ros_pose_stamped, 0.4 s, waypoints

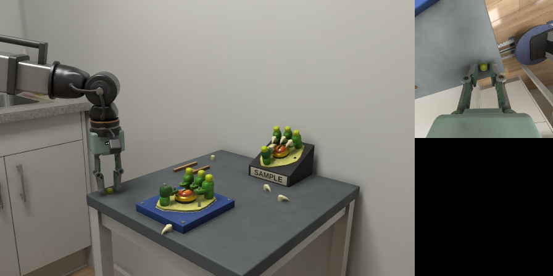R 462 -361 23, 0 0 -100, -94 34 0, 26. Base. Camera 1 -1083 366, 72 64 -27, 67 -74 1
pose: {position: {x: 0.4621, y: -0.3613, z: 0.0227}, orientation: {x: -0.575, y: 0.818, z: -0.001, w: 0.002}}
gripper: {position: 0.0257}
base: {forward: 0.0000, left: 0.0000, turn_left: 0.000}

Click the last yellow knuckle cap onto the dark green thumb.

pose: {position: {x: 0.4622, y: -0.3614, z: 0.0187}, orientation: {x: -0.574, y: 0.819, z: -0.008, w: 0.001}}
base: {forward: 0.0003, left: 0.0001, turn_left: 0.000}
